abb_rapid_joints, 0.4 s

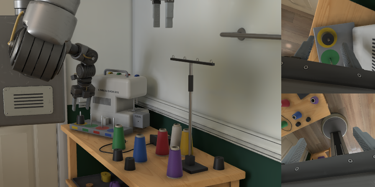R joints 158 -11 -135 83 -28 72 -161, 456 27 539, 0 0 -100, 0 -100 0, 110. L joints 92 82 -118 55 -66 -5 -8, 302 855 118, -10 33 -94, 96 29 0, 63. Torso joints 789. Base. Camera 39 -1218 544, 26 95 -17, 96 -27 0
T_ROB_R: MoveAbsJ [157.9,-10.9,-134.7,83.0,-27.7,71.9,-160.8], vmax, fine, tool0;
T_ROB_R: g_MoveTo 110.0;
T_ROB_L: MoveAbsJ [92.2,81.7,-117.9,54.6,-66.2,-5.0,-7.6], vmax, fine, tool0;
T_ROB_L: g_MoveTo 63.5;
Set_torso [788.6];
Set_base [0.0,0.0,0.0];

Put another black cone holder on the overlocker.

T_ROB_R: MoveAbsJ [157.9,-10.9,-134.8,83.0,-27.7,71.9,-160.8], vmax, fine, tool0;
T_ROB_L: MoveAbsJ [96.3,86.4,-112.1,78.9,-78.4,-13.9,9.6], vmax, fine, tool0;
